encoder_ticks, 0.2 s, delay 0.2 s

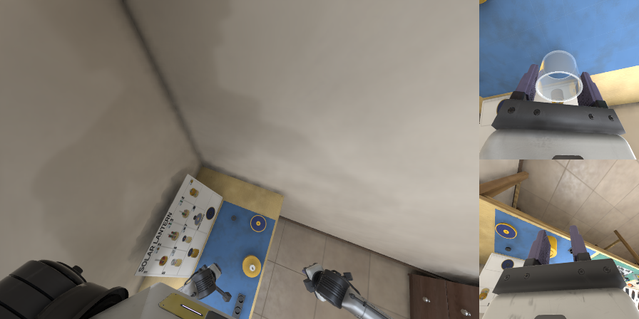R joints 17 62 -84 122 26 -63 -56, 188 -285 209, -1 1 -100, -76 -65 0, 36. L joints -37 11 -37 100 -15 -65 106, 36 90 93, 0 0 -100, -89 45 0, 65. Torso joints 689. Base. Camera 216 21 1014, 39 15 -91, 35 -94 0
2241,2755,1098,3436,2346,1331,1407,36,1631,2176,1622,3182,1875,1312,3257,65,689,0,0,2048

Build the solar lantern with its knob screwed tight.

2241,2755,1098,3435,2346,1331,1407,36,1692,2152,1516,3289,1857,1124,3106,56,690,0,0,2048
